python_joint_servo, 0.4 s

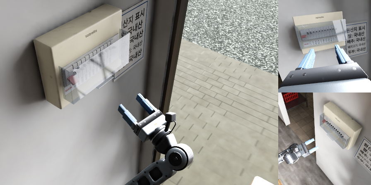R joints -7 81 37 127 0 -97 142, 800 -222 1491, 95 -20 26, -20 -98 0, 68. Torso joints 319. Camera 428 329 2133, 40 -63 -66, -82 -57 6
arm.servo_j([-0.115, 1.407, 0.651, 2.222, 0.003, -1.693, 2.473])
arm.gripper.move(0.068)
torso.move(0.319)

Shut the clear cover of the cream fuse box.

arm.servo_j([-0.106, 1.422, 0.642, 2.294, -0.021, -1.809, 2.469])
arm.gripper.move(0.094)
